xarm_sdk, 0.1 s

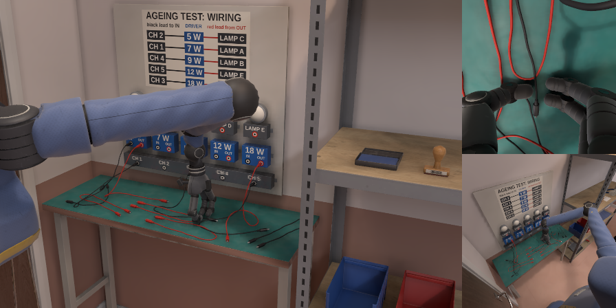R 755 -351 3, 1 -9 -100, 100 2 1, 18, tips 0 -21 158, 15 20 159, -15 20 160. Base. Camera -706 -1167 817, 86 41 -32, 43 -90 0
arm.set_servo_cartesian([754.7, -350.6, 3.1, 179.6, 5.2, 91.2])
arm.set_gripper_position(102)
arm.move_thumb(0.0, -21.1, 157.9)
arm.move_index(15.2, 19.8, 159.5)
arm.move_middle(-15.2, 19.6, 159.8)
base.move(0.0, 0.0, 0.0)

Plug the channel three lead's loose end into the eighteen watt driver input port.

arm.set_servo_cartesian([754.9, -360.6, 0.7, 179.5, 5.1, 91.2])
arm.set_gripper_position(113)
arm.move_thumb(0.0, -22.2, 158.3)
arm.move_index(15.2, 20.7, 160.2)
arm.move_middle(-15.2, 20.4, 160.2)
base.move(0.1, 0.1, 0.0)
